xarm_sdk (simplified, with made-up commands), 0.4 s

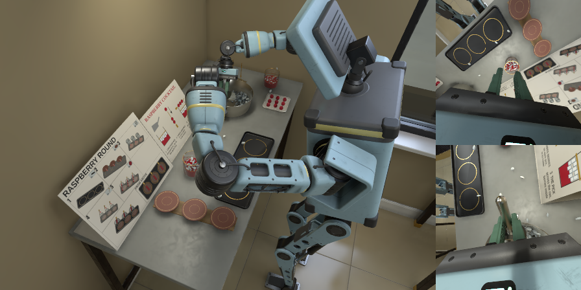R 546 -205 1017, -15 51 -85, 99 13 -10, 15. L 438 181 1188, 0 -1 -100, 71 70 0, 25. Base. Camera 81 900 1970, 27 -62 -74, -91 -42 1
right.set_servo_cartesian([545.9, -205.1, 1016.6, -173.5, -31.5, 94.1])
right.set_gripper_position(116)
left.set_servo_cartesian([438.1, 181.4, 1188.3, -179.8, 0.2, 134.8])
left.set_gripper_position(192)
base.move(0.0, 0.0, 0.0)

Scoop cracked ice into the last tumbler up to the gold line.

right.set_servo_cartesian([546.6, -216.1, 996.2, -173.8, -35.1, 94.2])
right.set_gripper_position(0)
left.set_servo_cartesian([438.2, 181.5, 1187.5, -179.8, 0.2, 134.8])
base.move(0.0, 0.1, 0.0)
